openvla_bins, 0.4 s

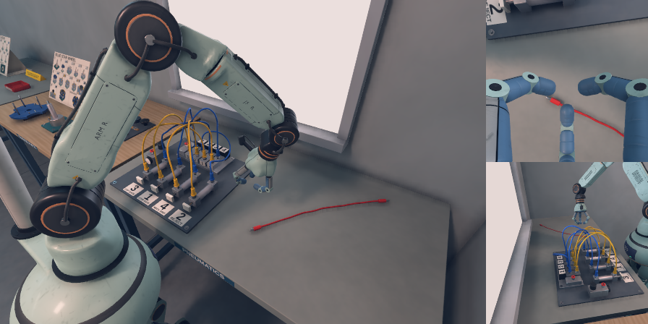R 22 64 817, -30 59 75, 92 -3 40, 31, tips 0 -23 133, 20 11 132, -20 12 132. Base. Camera 693, -1 -80 -60

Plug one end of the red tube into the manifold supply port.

146 173 134 83 97 136 56 128 128 128 128 128 128 128 128 128 128 128 128
